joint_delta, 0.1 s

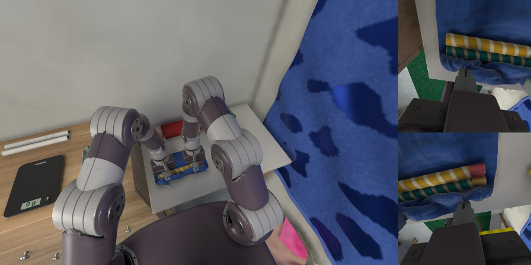R joints -9 44 15 109 4 25 6, 363 -136 77, -22 0 -98, -2 -100 1, 2. L joints -28 47 14 100 11 30 16, 366 5 79, -20 0 -98, -3 -100 1, 2. Torso joints 739. Base. Head -20 52. Camera 13 -27 831, 58 -21 -79, -34 -94 0

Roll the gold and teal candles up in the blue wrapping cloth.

R506538484449500548495498 L513537484451494544495498 B500500500
